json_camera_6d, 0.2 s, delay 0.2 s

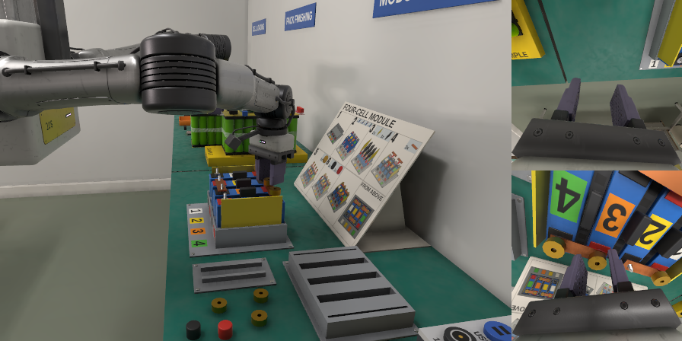R 33 13 850, -2 95 32, -69 -25 68, 33. L -119 -184 1095, -2 95 32, -6 32 -95, 46. Base. Camera 1164, 2 -95 -32
{"right": {"position": [0.033, 0.013, 0.850], "rotation": [-0.727, 0.205, -0.656, -0.686, -0.245, 0.685], "gripper": 0.033}, "left": {"position": [-0.119, -0.184, 1.095], "rotation": [0.998, 0.034, -0.048, -0.056, 0.316, -0.947], "gripper": 0.046}, "base": [0.000, 0.000, 0.000]}

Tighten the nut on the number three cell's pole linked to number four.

{"right": {"position": [0.033, 0.014, 0.850], "rotation": [-0.726, 0.206, -0.656, -0.687, -0.247, 0.683], "gripper": 0.016}, "left": {"position": [-0.119, -0.184, 1.095], "rotation": [0.998, 0.034, -0.048, -0.056, 0.316, -0.947], "gripper": 0.046}, "base": [0.000, 0.000, 0.000]}
